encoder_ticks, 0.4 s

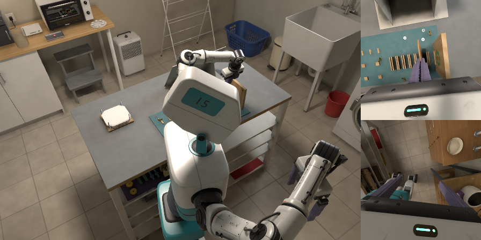R joints -16 138 46 101 140 -98 41, 359 -254 1239, 0 0 -100, 0 -100 0, 128. L joints -17 118 2 83 -76 82 -73, 382 628 1044, -9 26 -96, 94 34 0, 3. Torso joints 388. Base. Camera -102 -650 2132, 10 69 -72, 98 -18 -4
1871,3619,2572,3192,3638,933,2515,128,1850,3395,2068,2989,1183,2979,1216,3,388,0,0,2048

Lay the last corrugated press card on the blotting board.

1870,3620,2572,3192,3638,933,2515,128,2010,3392,1943,3010,1189,3132,1129,0,388,0,0,2048
